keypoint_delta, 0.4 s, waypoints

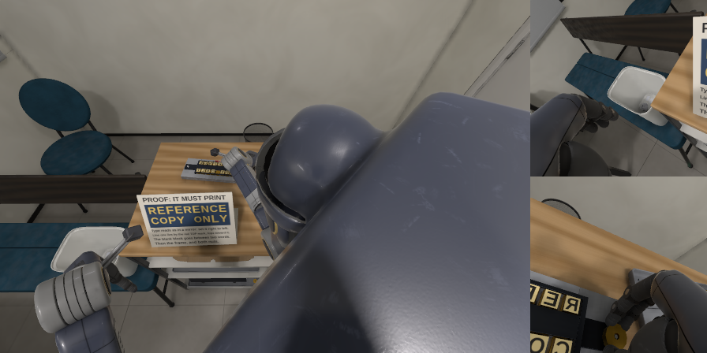R -64 735 566, 0 100 3, 40 -3 92, 18, tips 12 30 124, 24 61 125, 6 65 125, -10 43 56, -22 42 51. L -351 543 108, 0 100 0, 88 0 -47, 96, tips 15 12 123, 21 -106 124, 4 -106 125, -13 -107 122, -28 -104 102. Base. Head -62 54. Camera 772, 0 81 59, 100 0 0

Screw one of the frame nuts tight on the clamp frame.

R503500500503500514498501484t507527490i498490497m500486495r500500500l501500500 L501499500499501500499500500 B500500501 E501500
